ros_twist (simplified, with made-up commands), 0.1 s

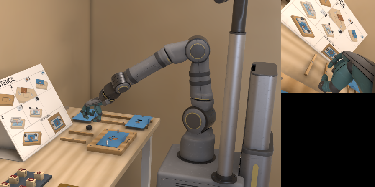R 486 33 941, 11 -3 -99, 97 -22 11, 12, tips 14 22 91, 14 57 91, 5 36 62. Base. Camera -120 1606 1549, 24 -93 -28, -97 -26 4

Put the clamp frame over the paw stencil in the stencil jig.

twist: {linear: {x: 0.000, y: 0.000, z: 0.000}, angular: {x: 0.00, y: 0.00, z: 0.00}}
gripper: {position: 0.013}
thumb: {thumb_x: 0.000, thumb_y: 0.000, thumb_z: 0.000}
index: {index_x: 0.000, index_y: 0.000, index_z: 0.000}
middle: {middle_x: 0.000, middle_y: 0.000, middle_z: 0.000}
cmd_vel: {linear: {x: 0.031, y: 0.013}, angular: {z: -0.01}}
